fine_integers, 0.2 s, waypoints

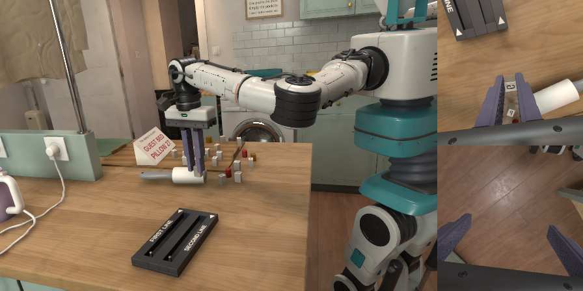R 374 -343 174, 0 0 -100, 0 100 0, 128. L 200 633 103, 0 -1 -100, 83 56 0, 19. Base. Camera -518 904 433, 85 -41 -34, -46 -89 -8
37372,-34297,17412,4,31413,2,12800,19955,63296,10348,14700,27694,-102,1884,0,0,0

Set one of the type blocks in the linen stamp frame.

37357,-34359,17397,8,31418,-2,12800,12449,70059,8375,14611,27778,-40,34,13,42,3
